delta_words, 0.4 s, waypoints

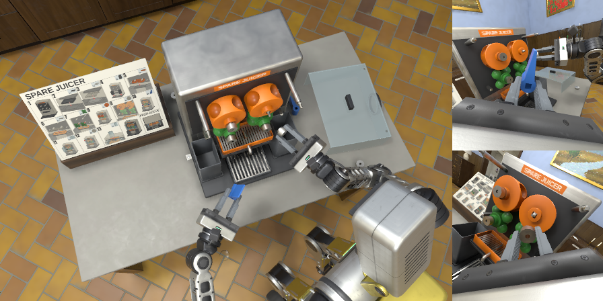R 176 1069 427, -70 1 71, 52 -67 52, 31. L 17 1080 233, 46 0 89, 82 38 -43, 26. Base. Camera 1430, 0 95 33, 100 0 0

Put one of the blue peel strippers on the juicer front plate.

R left 11 up 13 near 13 tipaway 27 cw 12 tipright 35 close 10 L right 0 close 25 B500500500
